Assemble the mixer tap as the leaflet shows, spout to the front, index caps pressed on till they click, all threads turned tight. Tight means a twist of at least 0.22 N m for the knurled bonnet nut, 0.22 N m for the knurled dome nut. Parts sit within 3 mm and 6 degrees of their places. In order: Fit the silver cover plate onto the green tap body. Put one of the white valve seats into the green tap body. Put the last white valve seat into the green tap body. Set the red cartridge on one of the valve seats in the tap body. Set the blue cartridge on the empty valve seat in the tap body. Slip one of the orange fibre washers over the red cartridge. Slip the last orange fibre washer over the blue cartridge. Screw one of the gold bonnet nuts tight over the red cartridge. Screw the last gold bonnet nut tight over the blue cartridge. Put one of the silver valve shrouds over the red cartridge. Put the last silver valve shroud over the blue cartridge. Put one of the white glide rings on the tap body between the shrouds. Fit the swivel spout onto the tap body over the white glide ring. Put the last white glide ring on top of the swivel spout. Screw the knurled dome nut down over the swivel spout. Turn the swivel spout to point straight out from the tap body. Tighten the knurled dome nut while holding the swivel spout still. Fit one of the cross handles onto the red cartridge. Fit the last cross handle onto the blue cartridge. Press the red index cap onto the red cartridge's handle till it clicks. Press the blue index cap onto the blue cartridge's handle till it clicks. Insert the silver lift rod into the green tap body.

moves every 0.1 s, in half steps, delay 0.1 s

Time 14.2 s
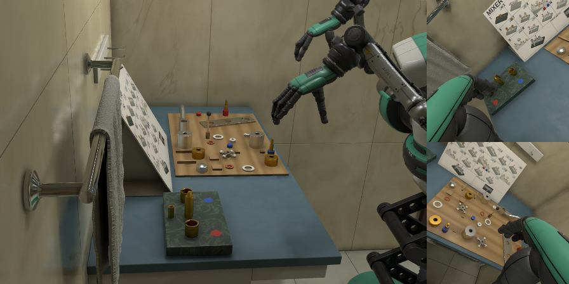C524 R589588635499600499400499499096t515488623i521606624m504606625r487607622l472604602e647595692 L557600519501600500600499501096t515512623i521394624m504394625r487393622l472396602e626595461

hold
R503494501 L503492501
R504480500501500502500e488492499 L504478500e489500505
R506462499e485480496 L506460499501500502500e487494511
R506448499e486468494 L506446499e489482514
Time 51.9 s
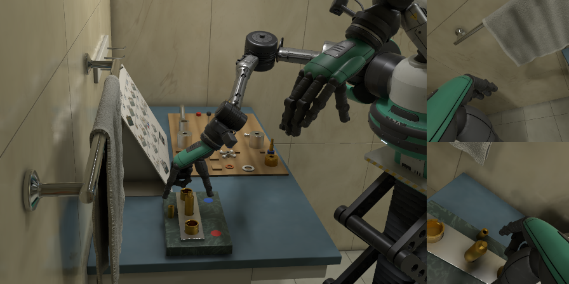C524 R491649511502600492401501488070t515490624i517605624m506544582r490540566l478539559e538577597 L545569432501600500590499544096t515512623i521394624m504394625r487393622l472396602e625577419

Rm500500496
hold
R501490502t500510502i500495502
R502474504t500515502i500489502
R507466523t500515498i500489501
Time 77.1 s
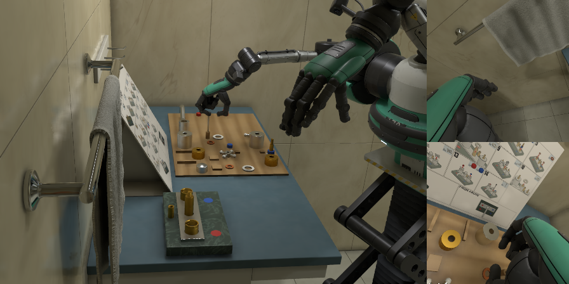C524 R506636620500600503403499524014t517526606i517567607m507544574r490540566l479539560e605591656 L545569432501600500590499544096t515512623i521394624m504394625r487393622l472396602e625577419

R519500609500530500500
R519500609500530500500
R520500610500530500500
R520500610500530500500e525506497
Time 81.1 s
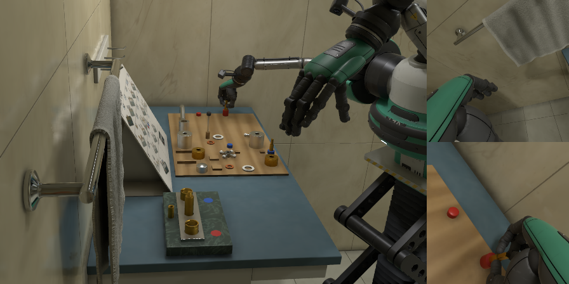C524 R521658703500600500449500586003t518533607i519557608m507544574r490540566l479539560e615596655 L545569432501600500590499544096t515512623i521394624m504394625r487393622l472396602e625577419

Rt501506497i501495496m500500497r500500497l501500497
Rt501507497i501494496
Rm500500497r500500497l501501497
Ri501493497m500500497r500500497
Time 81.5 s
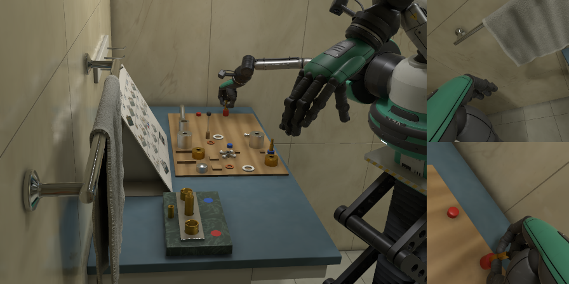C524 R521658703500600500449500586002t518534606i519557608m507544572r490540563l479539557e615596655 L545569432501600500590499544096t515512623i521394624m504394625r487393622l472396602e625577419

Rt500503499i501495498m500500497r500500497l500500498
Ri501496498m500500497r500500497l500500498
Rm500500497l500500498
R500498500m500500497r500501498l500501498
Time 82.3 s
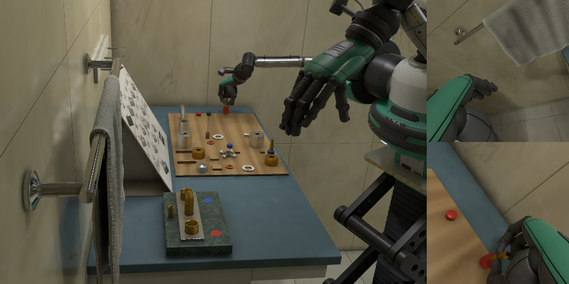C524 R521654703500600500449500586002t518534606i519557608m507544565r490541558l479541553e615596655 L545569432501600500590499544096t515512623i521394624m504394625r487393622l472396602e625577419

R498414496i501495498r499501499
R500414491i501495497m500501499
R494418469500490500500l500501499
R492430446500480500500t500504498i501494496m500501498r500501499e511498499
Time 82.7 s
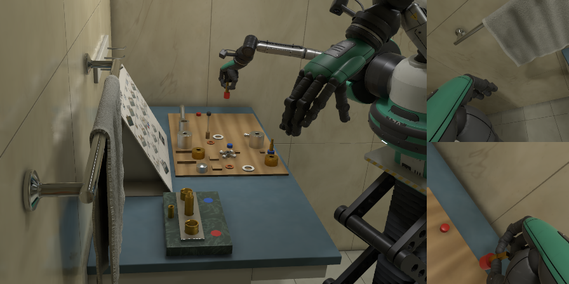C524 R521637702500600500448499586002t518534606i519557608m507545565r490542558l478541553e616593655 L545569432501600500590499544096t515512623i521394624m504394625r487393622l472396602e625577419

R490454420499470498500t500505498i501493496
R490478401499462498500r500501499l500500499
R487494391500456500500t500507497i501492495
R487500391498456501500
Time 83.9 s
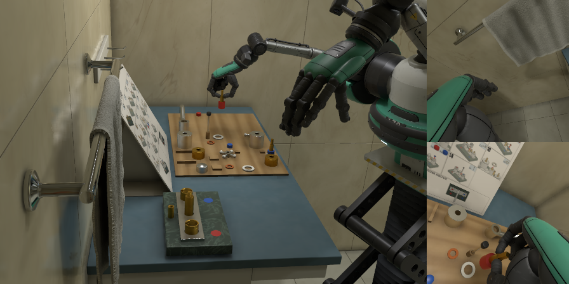C524 R513629638500600501402500519002t518534606i519557608m507545563r490543556l478542551e620594655 L545569432501600500590499544096t515512623i521394624m504394625r487393622l472396602e625577419

R487500391498458501500e461500503
R487498391498458501500t501506497m500500499e453496503
R488500392499460498500t501505498i501493496e447492501
R486498393500460500500t500506497i501492495e440488500
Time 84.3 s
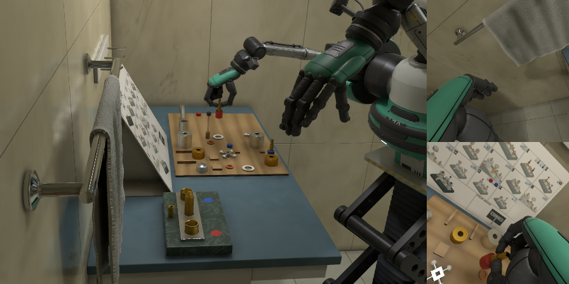C524 R510629615500600500401500489002t518534606i519557608m507545563r490543556l478542551e612593656 L545569432501600500590499544096t515512623i521394624m504394625r487393622l472396602e625577419

R487500391498458501500t500507497e436486495
R487500391498458501500e432484493
R486498392498460501500e425482487
R488500392500460500500
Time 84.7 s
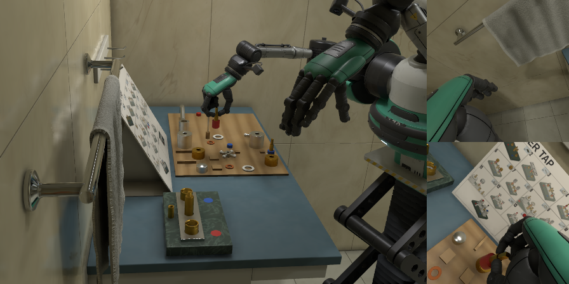C524 R507629592500600500408500460002t518534606i518557608m507545562r490543556l478542551e598590655 L545569432501600500590499544096t515512623i521394624m504394625r487393622l472396602e625577419

R488498392500458500500
R488498392498458501500
R486500393498460501500
R486500393498460501500
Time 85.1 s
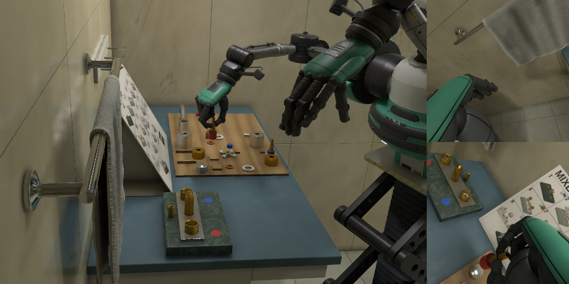C524 R504629569500600501424500435002t518534606i518557608m507545562r490543556l478542551e581585650 L545569432501600500590499544096t515512623i521394624m504394625r487393622l472396602e625577419

R486498392498460501500
R486498392498460501500
R486498393498460501500
R486498393498460501500e429476426
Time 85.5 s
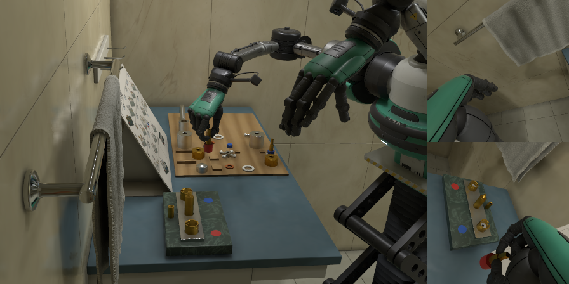C524 R502629547500600500447500415002t518534606i518557608m507545562r490543556l478542551e563580639 L545569432501600500590499544096t515512623i521394624m504394625r487393622l472396602e625577419

R486498392498460501500e431478416
R484498392498458501500e436484409
R484502392500458500500
R484496392498460501500
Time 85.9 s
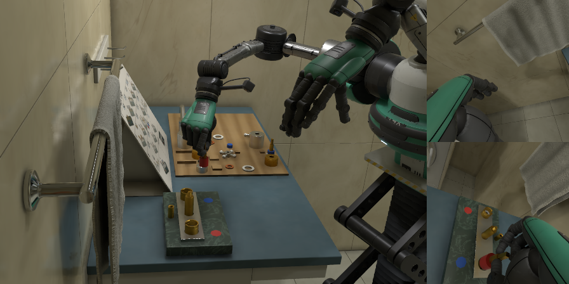C524 R499629524500600500474500403002t518534606i518557608m507545562r490543556l478542551e548576622 L545569432501600500590499544096t515512623i521394624m504394625r487393622l472396602e625577419

R486498392498460501500
R486498392499460503500
R486502392499458503500
R487508395498460501500e488518364
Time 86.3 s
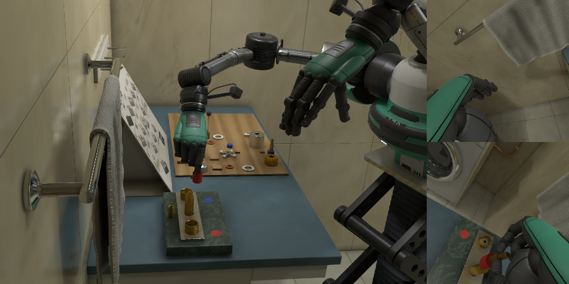C524 R496629501500600500504500400002t518534606i518557608m507545562r490543556l478542551e539578598 L545569432501600500590499544096t515512623i521394624m504394625r487393622l472396602e625577419

R490530414498468501500e500524380
R493550439499478503500e506530406
R494556469e506530448
R497542490
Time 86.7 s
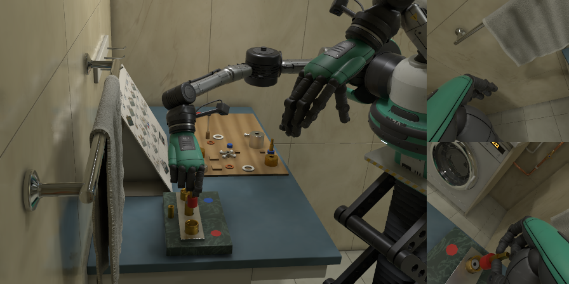C524 R494637484500600500525500403002t518534606i518557608m507545562r490543556l478542551e538583573 L545569432501600500590499544096t515512623i521394624m504394625r487393622l472396602e625577419

R498520501498500501500
Rt500504499i501493496
Rt500502500i501495497m500500501
Rr500500501l501500501
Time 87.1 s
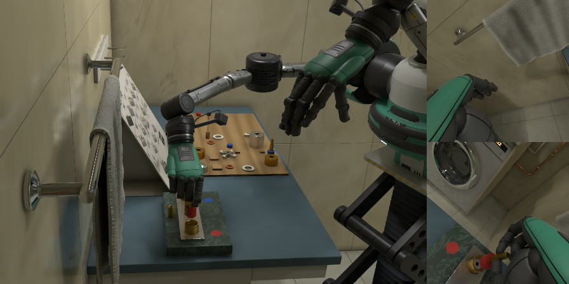C524 R494641484500600499525499403002t518534607i518557608m507545562r490543556l478542551e538586570 L545569432501600500590499544096t515512623i521394624m504394625r487393622l472396602e625577419

R500500500501502502500t500502499m500499502
R500500500501512502500r500500501
R502500499503522501500
R504500500502528499500
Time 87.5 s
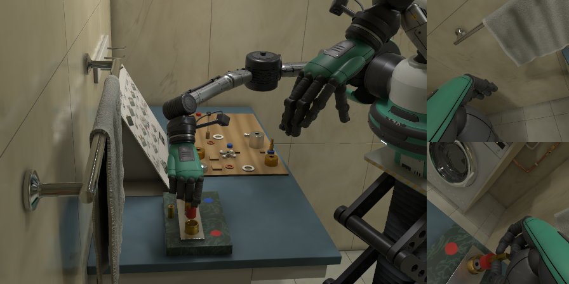C524 R494641484499600500520500402002t518533607i518557608m507544564r490543557l478542552e538585572 L545569432501600500590499544096t515512623i521394624m504394625r487393622l472396602e625577419

R505500497502526499500
R502500499500516500500
R502498499500506500500
hold
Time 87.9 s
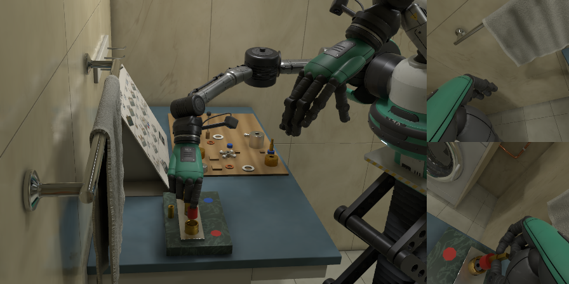C524 R494641484500600501505501400002t518533607i518557608m507544564r490543557l479542552e537584576 L545569432501600500590499544096t515512623i521394624m504394625r487393622l472396602e625577419

hold
R499508498503498501500
R499516498504498500500
R501520497
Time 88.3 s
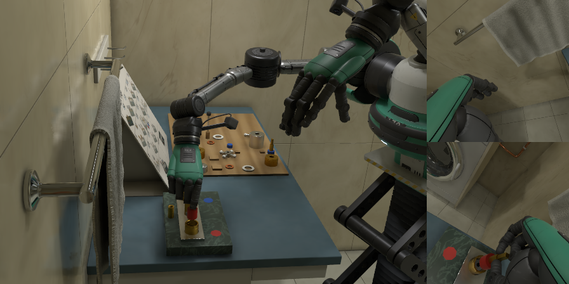C524 R494642483500600502506502400002t518533607i518557608m507544564r490543557l479542552e537584575 L545569432501600500590499544096t515512623i521394624m504394625r487393622l472396602e625577419

R500518500
R500520500
R501520502500498500500
R502516499500492500500
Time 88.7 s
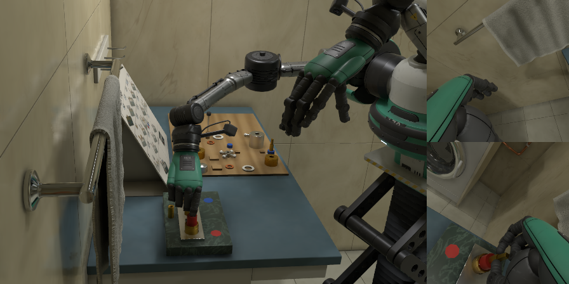C524 R494646483500600503506503400002t518533607i518557608m507544564r490543557l479542552e538586574 L545569432501600500590499544096t515512623i521394624m504394625r487393622l472396602e625577419

R500508500500488500500
R502504499500490500500
hold
hold
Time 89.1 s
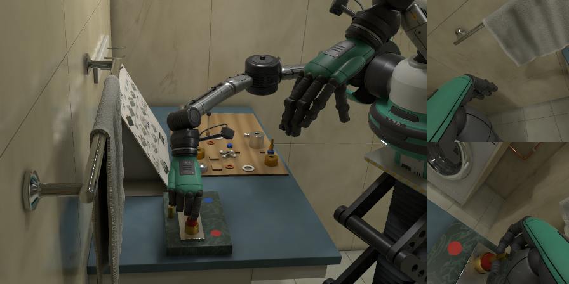C524 R494648483500600503513503401002t518533607i519557608m507544564r490543557l479542552e538588572 L545569432501600500590499544096t515512623i521394624m504394625r487393622l472396602e625577419

hold
hold
hold
R498498501
hold
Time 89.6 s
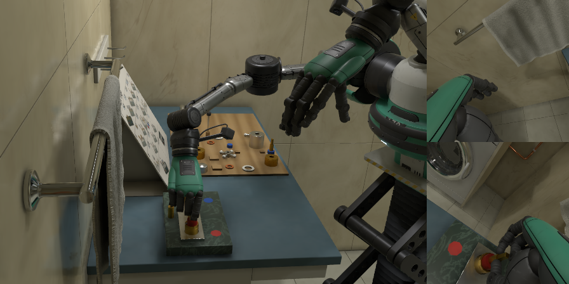C524 R494648483500600503513503401002t518533607i519557608m507544564r490543557l479542552e538588572 L545569432501600500590499544096t515512623i521394624m504394625r487393622l472396602e625577419

hold
hold
Rt500502499i500498499
Rt500501500i500499500
Rt500499500i500501500
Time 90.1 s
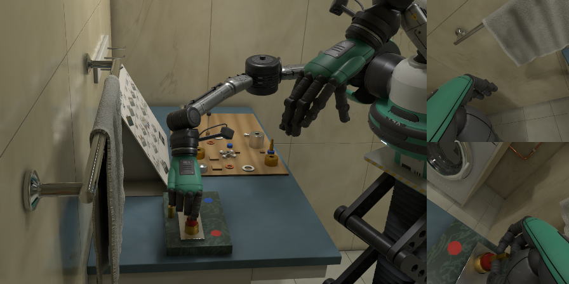C524 R494648483500600503513503401002t518533607i518557608m507544564r490543557l479542552e538588571 L545569432501600500590499544096t515512623i521394624m504394625r487393622l472396602e625577419

Rt500498500i500502500
Rt500497500i500503500
Rt500497500
Rt500496500i499505500m500499504r500500502l500499501
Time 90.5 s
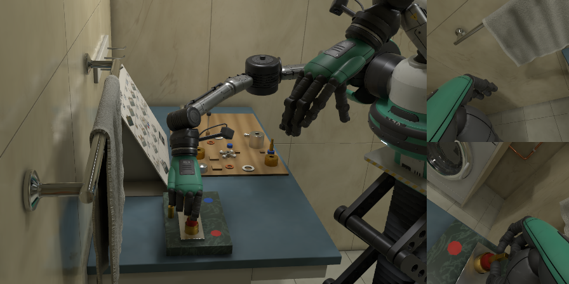C524 R494648483500600503513503401006t518530607i518560608m507544564r490543557l479542552e538588571 L545569432501600500590499544096t515512623i521394624m504394625r487393622l472396602e625577419

Rt500499499m500500506r500497504l500500503
Rm500500506r500497504l500499504
Rm499500505r500500502
R501490502t500501500m499500504r500500502e499486503
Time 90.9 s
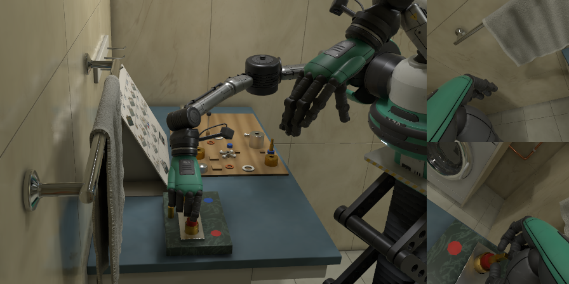C524 R494648483500600503512503401010t518529606i518564608m507544571r490540561l478541555e538588572 L545569432501600500590499544096t515512623i521394624m504394625r487393622l472396602e625577419

R501474502r500499503l500500502
R505454511t500497500i500503499
R516442528500498500500r500500502l500500502
R526448554500496500500r500500502
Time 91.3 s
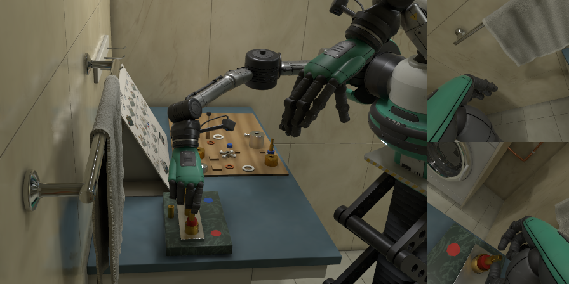C524 R495642485500600503513503401012t518527606i518566608m506544574r490539564l478540557e538585573 L545569432501600500590499544096t515512623i521394624m504394625r487393622l472396602e625577419

R537468577500492500500r500501502
R545488594499490498500l501499501e506488610
R550498598499490498500l501499501e515492610
R550500600499490498500e522498605
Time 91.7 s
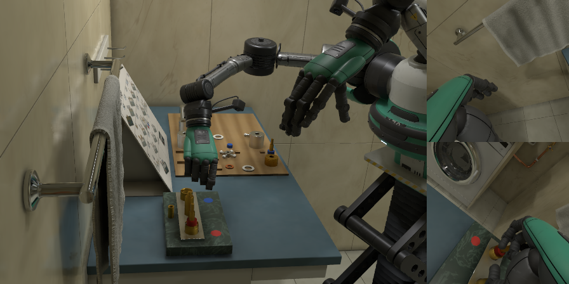C524 R503636501499600502518502402014t518526606i518567607m506544574r490540566l479540559e537580592 L545569432501600500590499544096t515512623i521394624m504394625r487393622l472396602e625577419

R550498598501490497500e531500601
R550502598500490496500e536502594
R550498598499490498500
R550500598501490497500
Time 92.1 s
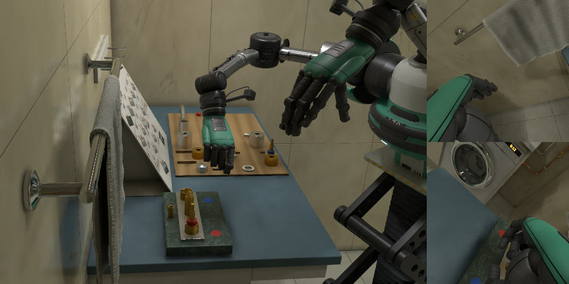C524 R513636521499600501525502403014t518526606i518567607m506544574r490540566l479539559e544580614 L545569432501600500590499544096t515512623i521394624m504394625r487393622l472396602e625577419

R550500598501490497500
R550500598501490497500
R550500598499490498500
R548500599499490498500
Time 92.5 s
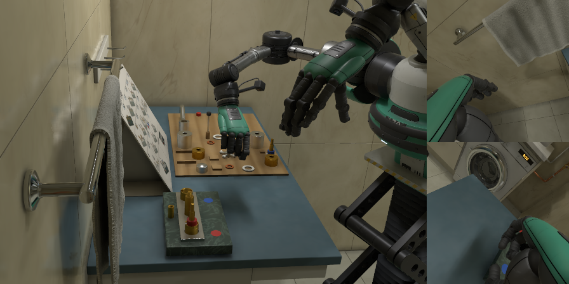C524 R523636542498600501531502405014t518526606i518567607m506544574r490540566l479539559e555581632 L545569432501600500590499544096t515512623i521394624m504394625r487393622l472396602e625577419

R548500599501490497500
R548500599501490497500
R549500596501490497500
R547500597501490497500e587508547
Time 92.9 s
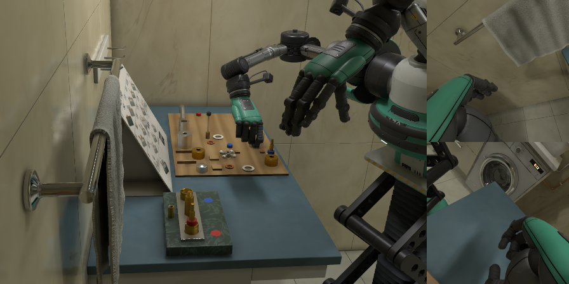C524 R533636562499600500537501407014t518526606i518567607m506544574r490540566l479539559e572582646 L545569432501600500590499544096t515512623i521394624m504394625r487393622l472396602e625577419

R547500597501490497500e590510539
R548500599499490498500e595512532
R548498599499490498500e594510524
R550500598501490497500
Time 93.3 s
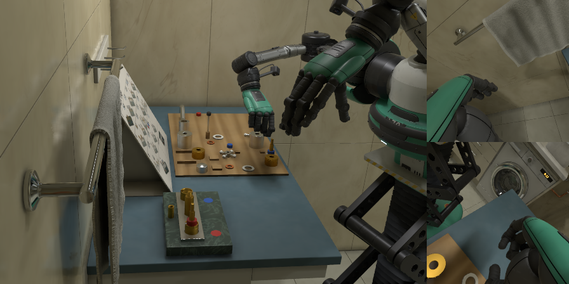C524 R543636582499600500544500410014t518526606i518567607m506544574r490540566l479539559e591584654 L545569432501600500590499544096t515512623i521394624m504394625r487393622l472396602e625577419

R548500599501490497500
R544512592501490497500
R537530577501492497500
R527540556
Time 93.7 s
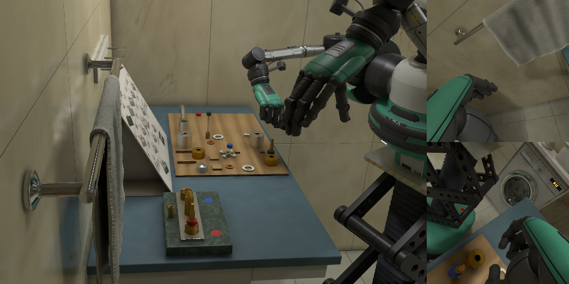C524 R552638601499600499549500413014t518526606i518567607m506544574r490540566l479539559e610585656 L545569432501600500590499544096t515512623i521394624m504394625r487393622l472396602e625577419

R514540529502498499500e517504498
R503530510
hold
hold
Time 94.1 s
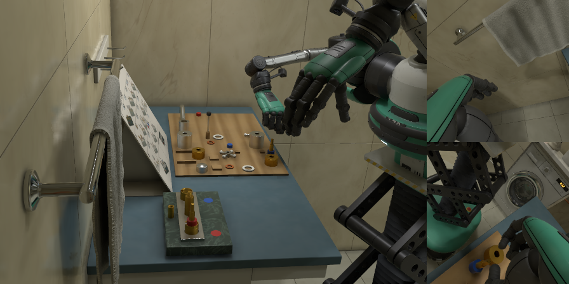C524 R555645607500600500551500414014t518526606i518567607m506544574r490540566l479539559e615585656 L545569432501600500590499544096t515512623i521394624m504394625r487393622l472396602e625577419

hold
hold
R500512500
R500524500
R500534500
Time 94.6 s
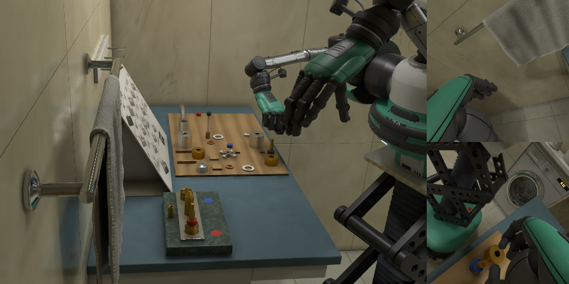C524 R555646607500600500551500414014t518526606i518567607m506544574r490540566l479539559e615585656 L545569432501600500590499544096t515512623i521394624m504394625r487393622l472396602e625577419

R501538502
R501536502
R501530502
R500524500
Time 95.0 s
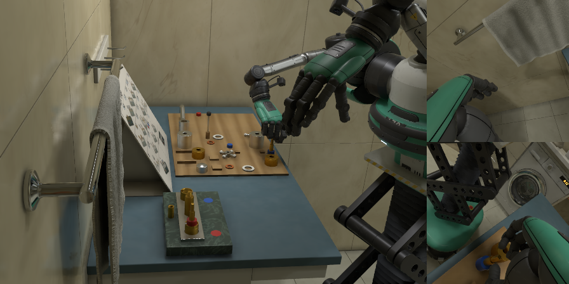C524 R555653607500600500551500414014t518526606i518567607m506544574r490540566l479539559e613585656 L545569432501600500590499544096t515512623i521394624m504394625r487393622l472396602e625577419

R500520500
R500512500
hold
hold
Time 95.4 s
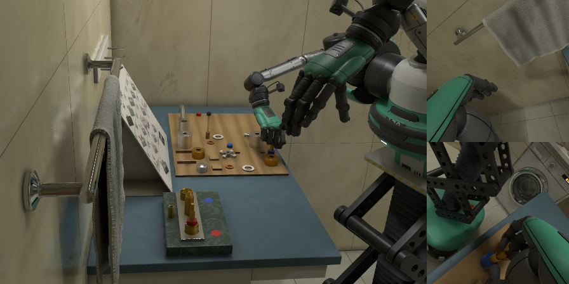C524 R555658607500600500551500414014t518526606i518567607m506544574r490540566l479539559e612585656 L545569432501600500590499544096t515512623i521394624m504394625r487393622l472396602e625577419

Rt500503500i500498500
Rt500505500i500495500
hold
Rt500503500i501495500
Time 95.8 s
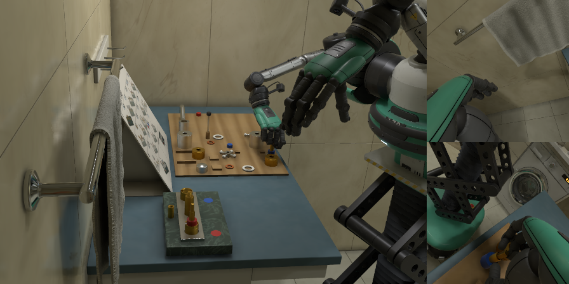C524 R555658607500600500551500414011t518528606i518565608m506544574r490540566l479539559e612585656 L545569432501600500590499544096t515512623i521394624m504394625r487393622l472396602e625577419

Rt500502500i501495500
Rt500502500i501495500
Rt500502500i500495500
Rt500503500i500495500
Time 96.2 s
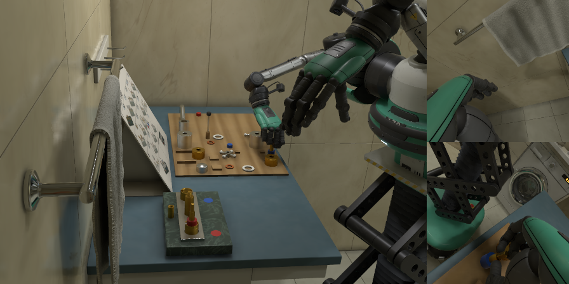C524 R555658607500600500551500414004t518532606i519559608m506544574r490540566l479539559e612585656 L545569432501600500590499544096t515512623i521394624m504394625r487393622l472396602e625577419

Rt500503500i499500500
Rt500501499i500498499r500500499
Rt500503497i501495496m500500497r500500497l500500498
Rt501506496i502492495
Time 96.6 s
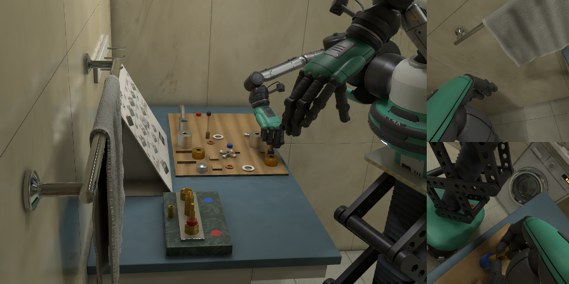C524 R555658607500600500551500414002t518534607i518558608m506544574r490540566l479539559e612585656 L545569432501600500590499544096t515512623i521394624m504394625r487393622l472396602e625577419

Rm500500497r500500497l501500497
Rt500507497i501492496m500500497r500500497
Rt500507497m500500497r500500497l501501498
Rm500500497r500500497l500500498
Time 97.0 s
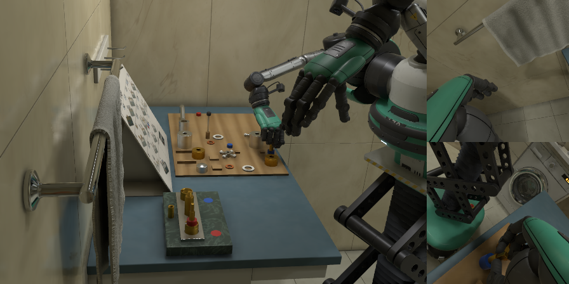C524 R555658607500600500551500414001t518534606i519557608m506544570r490540562l479539556e612585656 L545569432501600500590499544096t515512623i521394624m504394625r487393622l472396602e625577419

hold
R500498500m500500497r500500497l500500498
R500488500
R499472498m500500497r500501498l500501498e506506499
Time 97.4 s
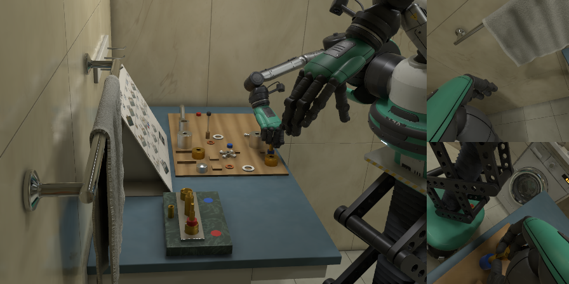C524 R555658607500600500551500414001t518534606i518557608m506544566r490540559l479540554e612585656 L545569432501600500590499544096t515512623i521394624m504394625r487393622l472396602e625577419

R494454492
R486444480m500501498r499501499l500501499
R468456456
R446474430499502498500r500501499l500501499
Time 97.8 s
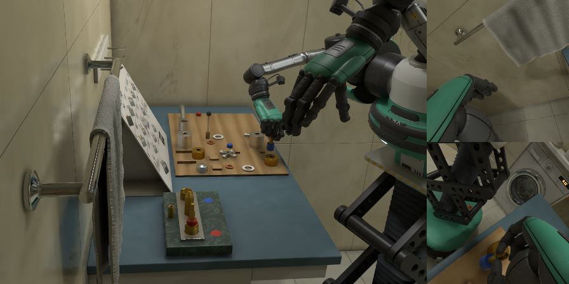C524 R553649606500600500551500414002t518534606i518557608m506544563r490541557l479541552e612585656 L545569432501600500590499544096t515512623i521394624m504394625r487393622l472396602e625577419

R435488416499504498500
R434492414500504500500
R436494413501504502500r499501499
R436494413499504503500
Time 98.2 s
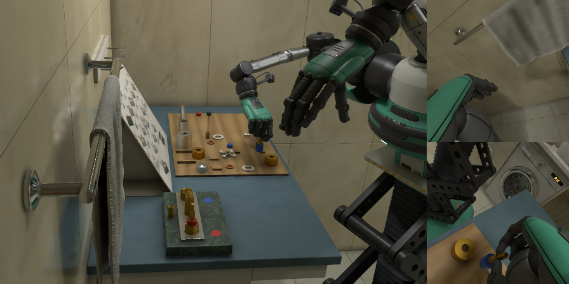C524 R541645590501600500549500413002t518534606i518557608m506545563r490542556l478542551e594585655 L544569432501600500590499544096t515512623i521394624m504394625r487393622l472396602e625577419

R434494414498504501500
R434494414498504501500
R433494412499504503500
R433494412499504503500
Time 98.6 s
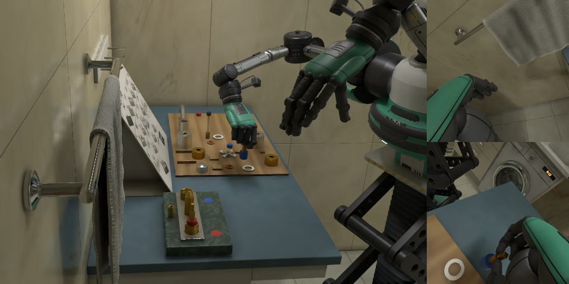C524 R528644571501600500547500412002t517534606i518557608m506545563r489542556l478542551e573583646 L545569432501600500590499544096t515512623i521394624m504394625r487393622l472396602e625577419

R434494414501504502500e419490433
R434494414501504502500e425488427
R432494413499504503500e431490422
R432494413499504503500e438494417
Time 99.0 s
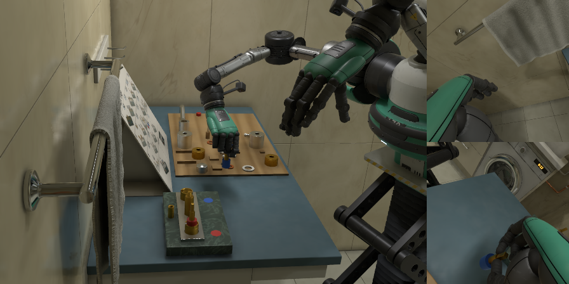C524 R514643553501600501545500411002t517534606i518557608m506545563r489542556l478542551e556581633 L545569432501600500590499544096t515512623i521394624m504394625r487393622l472396602e625577419

R432494415499504503500e445494413
R435494416499504503500
R436494418499504503500
R441496424501504502500
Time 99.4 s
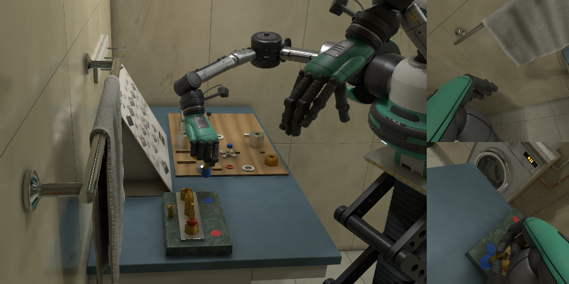C524 R500641535501600500542500409002t517534606i518557608m506545563r489542556l478542551e544580614 L545569432501600500590499544096t515512623i521394624m504394625r487393622l472396602e625577419

R455498444
R471496463
R486498485
hold
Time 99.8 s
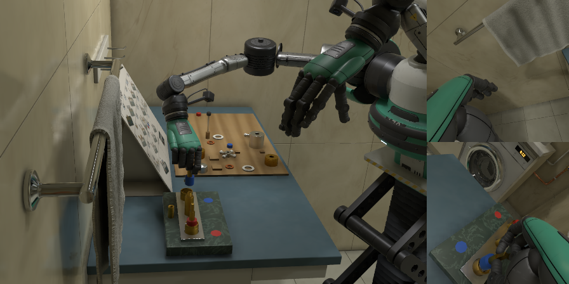C524 R491641522501600500541500409002t517534606i518557608m506545563r489542556l478542551e538582598 L544569432501600500590499544096t515512623i521394624m504394625r487393622l472396602e625577419

hold
hold
R496506497500512500500
R496512495502524499500
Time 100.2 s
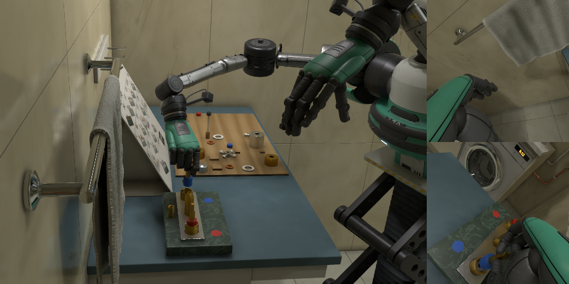C524 R490641522500600500541500409002t517534606i518557608m506545563r489542556l478542551e538582597 L545569432501600500590499544096t515512623i521394624m504394625r487393622l472396602e625577419

R496516497504522498500e502496508
R497516499502514499500e502494504
R500518500e500502500
R500518500500500500500
